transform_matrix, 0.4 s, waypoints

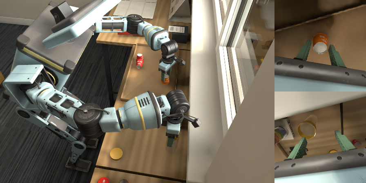R 658 -301 173, -1 1 -100, 0 -100 -1, 78. L 605 182 47, 0 0 -100, -46 -89 0, 49. Base. Camera 614 -846 1002, -12 67 -73, 98 17 0
right matrix: 1.000 0.004 -0.005 0.658 0.004 -1.000 0.008 -0.301 -0.005 -0.008 -1.000 0.173; gripper: 0.078
left matrix: 0.886 -0.464 0.000 0.605 -0.464 -0.886 0.003 0.182 -0.002 -0.003 -1.000 0.047; gripper: 0.049
base: 0.000 0.000 0.000

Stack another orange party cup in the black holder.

right matrix: 1.000 -0.002 -0.005 0.659 -0.002 -1.000 0.011 -0.301 -0.005 -0.011 -1.000 0.173
left matrix: 0.886 -0.464 0.001 0.606 -0.464 -0.886 0.003 0.182 -0.001 -0.003 -1.000 0.046; gripper: 0.041
